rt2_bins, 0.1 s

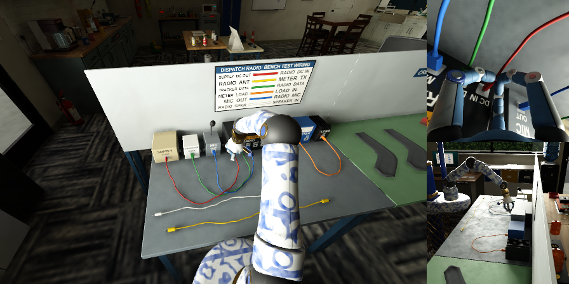R 651 -85 29, 23 1 -97, -12 99 -1, 3, tips 0 -13 133, 5 3 133, -7 6 131. Base. Head -10 42. Camera 22 137 721, 73 -13 -67, -17 -99 0

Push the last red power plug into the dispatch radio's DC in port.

0 129 128 129 128 127 128 255 128 128 128 127 127 128 129 127 128 128 128 128 128 128
